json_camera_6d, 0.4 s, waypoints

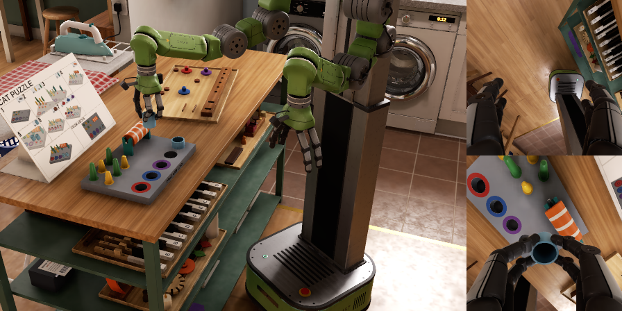R -276 -131 1830, -4 86 52, -58 -44 69, 15, tips 20 -13 145, 18 18 145, -18 20 146, -18 -19 145. L 166 -5 1510, 0 85 53, -58 -43 69, 126, tips 18 74 147, 18 -74 147, -18 -74 147, -18 74 147. Base. Camera 1016, 1 -85 -53
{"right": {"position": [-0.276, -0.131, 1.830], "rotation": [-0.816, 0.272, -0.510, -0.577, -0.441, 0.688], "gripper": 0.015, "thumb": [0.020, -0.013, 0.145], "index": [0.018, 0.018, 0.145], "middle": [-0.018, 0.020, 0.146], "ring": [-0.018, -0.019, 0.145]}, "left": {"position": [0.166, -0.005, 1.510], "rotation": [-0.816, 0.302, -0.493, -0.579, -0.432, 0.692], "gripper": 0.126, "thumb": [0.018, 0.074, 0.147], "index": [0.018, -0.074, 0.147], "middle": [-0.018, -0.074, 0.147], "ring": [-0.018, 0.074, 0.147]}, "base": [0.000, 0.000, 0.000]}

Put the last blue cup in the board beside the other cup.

{"right": {"position": [-0.215, -0.072, 1.834], "rotation": [-0.675, 0.380, -0.632, -0.737, -0.361, 0.571], "gripper": 0.000, "thumb": [0.017, 0.012, 0.130], "index": [0.021, -0.023, 0.120], "middle": [-0.016, -0.024, 0.118], "ring": [-0.016, 0.023, 0.119]}, "left": {"position": [0.166, -0.006, 1.510], "rotation": [-0.816, 0.301, -0.494, -0.579, -0.432, 0.692], "gripper": 0.126, "thumb": [0.018, 0.074, 0.147], "index": [0.018, -0.074, 0.147], "middle": [-0.018, -0.074, 0.147], "ring": [-0.018, 0.074, 0.147]}, "base": [0.000, 0.001, 0.001]}
